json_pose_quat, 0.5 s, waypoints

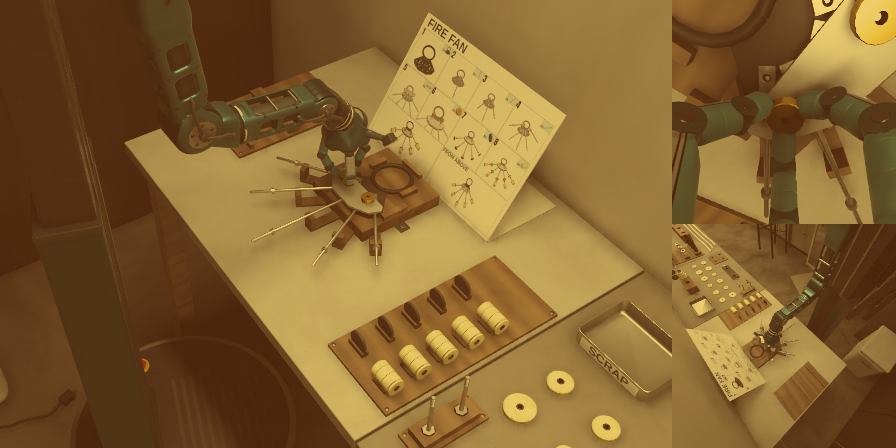R 422 124 64, 3 1 -100, -90 -43 -4, 20, tips 0 -18 152, 16 9 151, -16 9 151. Base. Camera 14 -1200 1324, 20 67 -71, 96 -27 1
{"arm": {"position": [0.422, 0.124, 0.064], "rotation": [0.015, -0.844, 0.536, -0.010], "gripper": 0.020, "thumb": [0.000, -0.018, 0.152], "index": [0.016, 0.009, 0.151], "middle": [-0.016, 0.009, 0.151]}, "base": [0.000, 0.000, 0.000]}

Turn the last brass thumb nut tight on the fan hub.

{"arm": {"position": [0.421, 0.124, 0.066], "rotation": [0.002, -0.856, 0.516, 0.000], "gripper": 0.007, "thumb": [0.000, -0.019, 0.152], "index": [0.017, 0.010, 0.152], "middle": [-0.017, 0.009, 0.151]}}
